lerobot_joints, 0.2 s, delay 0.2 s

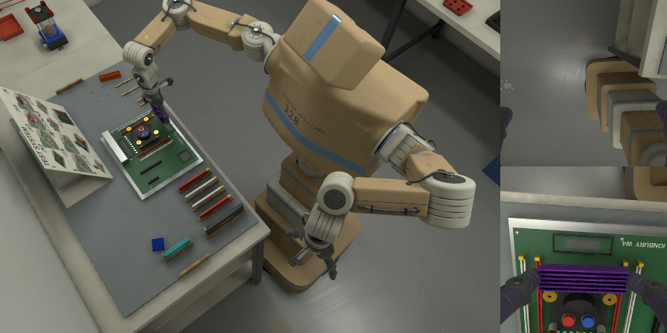R joints 81 79 -88 97 -82 -3 23, 300 -528 120, 0 0 -100, 10 100 0, 74, tips 0 -46 146, 0 44 146. L joints 143 28 -125 105 -73 42 -111, 368 253 361, 0 0 -100, 0 -100 0, 126, tips 0 75 146, 0 -74 147. Torso joints 555. Base. Camera 677 357 1388, -32 -34 -88, -72 70 0
{"right_j1.pos": 80.8, "right_j2.pos": 79.4, "right_j3.pos": -88.3, "right_j4.pos": 96.8, "right_j5.pos": -82.3, "right_j6.pos": -2.6, "right_j7.pos": 22.7, "right_grip.pos": 58, "right_thumb_x.pos": 0.0, "right_thumb_y.pos": -45.7, "right_thumb_z.pos": 145.8, "right_index_x.pos": 0.0, "right_index_y.pos": 44.4, "right_index_z.pos": 146.4, "left_j1.pos": 143.4, "left_j2.pos": 27.8, "left_j3.pos": -124.5, "left_j4.pos": 105.0, "left_j5.pos": -72.9, "left_j6.pos": 42.1, "left_j7.pos": -110.7, "left_grip.pos": 100, "left_thumb_x.pos": 0.0, "left_thumb_y.pos": 74.6, "left_thumb_z.pos": 146.0, "left_index_x.pos": 0.0, "left_index_y.pos": -74.0, "left_index_z.pos": 146.6, "t1.pos": 555.5, "forward.pos": 0.0, "left.pos": 0.0, "turn_left.pos": 0.0}

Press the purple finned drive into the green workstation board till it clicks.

{"right_j1.pos": 80.8, "right_j2.pos": 79.2, "right_j3.pos": -88.3, "right_j4.pos": 96.5, "right_j5.pos": -82.3, "right_j6.pos": -2.6, "right_j7.pos": 22.6, "right_grip.pos": 47, "right_thumb_x.pos": 0.0, "right_thumb_y.pos": -20.4, "right_thumb_z.pos": 142.0, "right_index_x.pos": 0.0, "right_index_y.pos": 8.7, "right_index_z.pos": 138.4, "left_j1.pos": 143.4, "left_j2.pos": 27.7, "left_j3.pos": -124.5, "left_j4.pos": 104.9, "left_j5.pos": -72.9, "left_j6.pos": 42.1, "left_j7.pos": -110.7, "left_grip.pos": 100, "left_thumb_x.pos": 0.0, "left_thumb_y.pos": 74.6, "left_thumb_z.pos": 146.0, "left_index_x.pos": 0.0, "left_index_y.pos": -74.0, "left_index_z.pos": 146.6, "t1.pos": 555.5, "forward.pos": 0.7, "left.pos": -1.3, "turn_left.pos": -1.0}
